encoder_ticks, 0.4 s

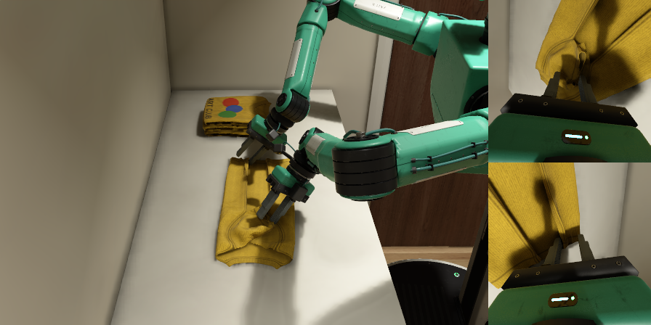R joints 104 17 -126 104 -128 56 13, 651 -39 31, 61 4 -79, 79 5 61, 34. L joints 101 40 -122 123 -131 84 35, 563 239 40, 52 33 -79, -66 -43 -62, 38. Torso joints 555. Base. Camera 492 1264 862, 11 -83 -54, -99 -12 -1
3236,2238,615,3228,588,2690,2199,34,3200,2508,659,3446,555,3000,2441,38,555,0,0,2048

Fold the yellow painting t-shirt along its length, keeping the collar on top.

3251,2229,629,3156,840,2659,2006,34,3215,2546,692,3401,717,2916,2325,38,556,0,0,2048
